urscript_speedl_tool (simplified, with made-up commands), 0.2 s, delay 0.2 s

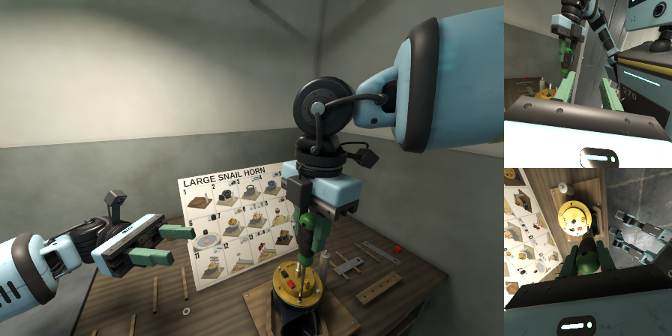R 98 214 249, 0 100 1, 47 1 -88, 32. L -124 221 236, 93 -20 -30, -30 0 -95, 46. Base. Camera 469, 0 34 94, 100 0 0

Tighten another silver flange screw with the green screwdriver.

right: speedl(in_tool([-0.002, 0.000, -0.021, 0.02, -0.01, -0.65]), a=5)
right: rq_move(255)
left: speedl(in_tool([0.000, 0.000, 0.000, 0.00, 0.00, 0.00]), a=5)
left: rq_move(148)
set_base([0.000, 0.000, 0.00])
